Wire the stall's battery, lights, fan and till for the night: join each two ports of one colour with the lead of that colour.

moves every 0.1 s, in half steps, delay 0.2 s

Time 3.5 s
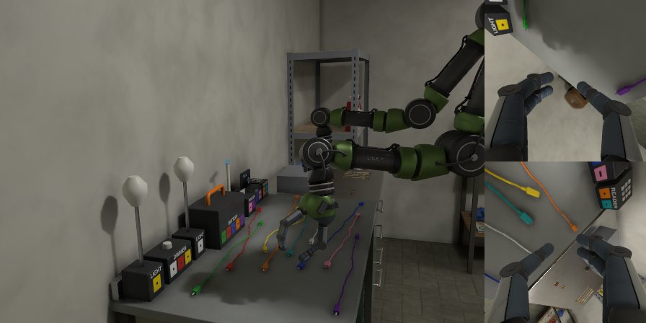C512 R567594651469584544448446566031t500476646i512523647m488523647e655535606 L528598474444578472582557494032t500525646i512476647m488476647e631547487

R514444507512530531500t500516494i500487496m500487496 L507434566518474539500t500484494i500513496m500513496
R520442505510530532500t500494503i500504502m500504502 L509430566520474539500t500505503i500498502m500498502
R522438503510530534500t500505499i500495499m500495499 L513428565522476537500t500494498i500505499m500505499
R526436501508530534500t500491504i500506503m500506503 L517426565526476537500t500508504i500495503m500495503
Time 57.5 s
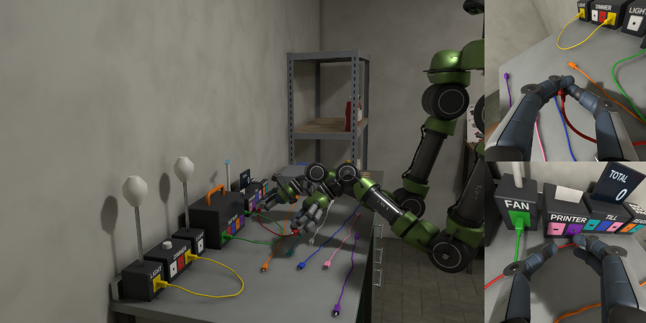C512 R517617622433547557545464582023t500479645i512520647m488520647e644614597 L539608533438546437447535577000t500506642i512505641m488486648e638615501

L630462537500520498500
L630466535498520498500
L622474530498518500500
L611482522500516500500
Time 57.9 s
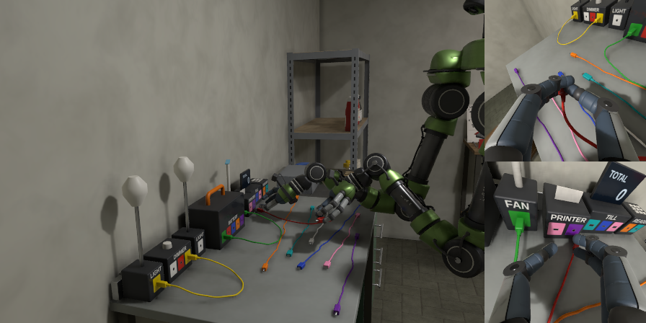C512 R517617622433547557545464582023t500479645i512520647m488520647e643614597 L559602539431546444457535583000t500506642i512505641m488486648e646617497

L593492515500512500500t500473483m500538475
L573496510500510500500
L546500506
Lt500478488i500512492m500535479
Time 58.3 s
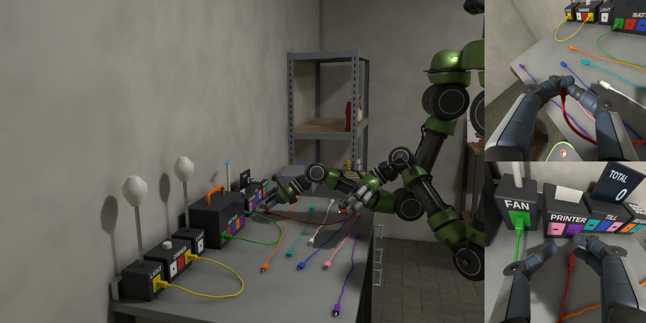C512 R517617622433547557545464582023t500479645i512520647m488520647e643614597 L576598544426546451465536586000t500506642i512505641m488486648e651618492

L512500499t500483492i500508495m500532482
Lt500488495i500504497m500527485
Lt500492497i500501499m500524487
Li500502499m500524488
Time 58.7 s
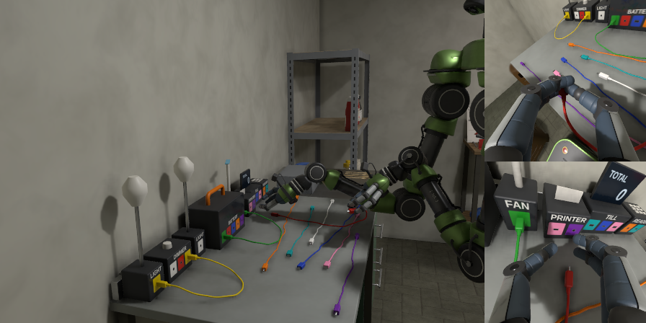C512 R517617622433547557545464582023t500479645i512520647m488520647e643614597 L582598544425546453467536587000t500507643i512504641m488487648e653618490

hold
hold
R522510495500502500500i500499500
R544522492500504500500t500504499i500496499m500496499
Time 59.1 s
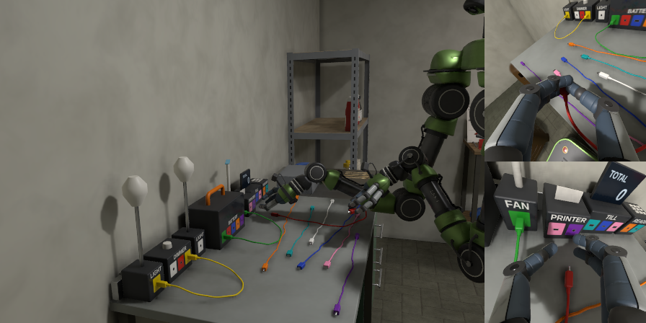C512 R517617622433547557545464582023t500479645i512520647m488520647e643614597 L582598544425546453467536587000t500509644i512503642m488488647e653618490

R561532489500508500500t500501500i500498500m500498500
R566532491500508502500t500506498i500495498m500495498
R552534491t500500501i500501500m500500501
R532536494500504500500t500499501
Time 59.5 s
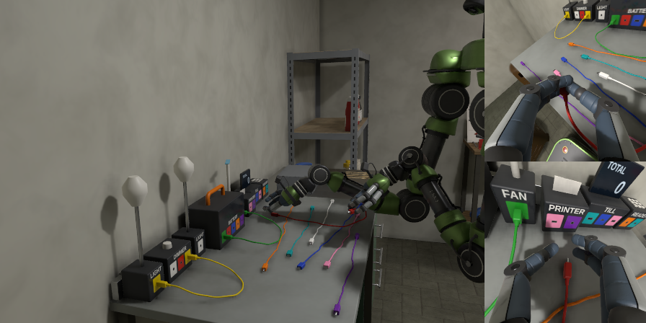C512 R522619622434547558546464581019t500481645i512517646m488518646e648616596 L582598544425546453467536587000t500509644i512503642m488488647e653618490

R514530497i500502501m500502501
R504524500t500503500i500497501m500496500
R502516500t500505500m500494500
Rt500505500i500495500
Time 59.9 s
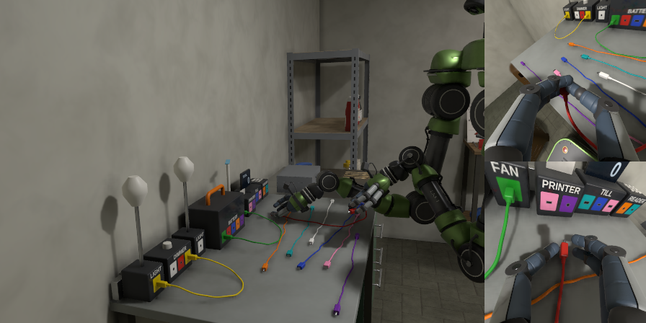C512 R528625621435547560549464580019t500482646i512518646m488518647e656617595 L582598544425546453467536587000t500509644i512503642m488488647e653618490

R502506498t500505500i500494500m500494500
R502506498t500505500i500494500m500494500
Rt500499500i500494500m500499499
R502502500t500499500i500494500
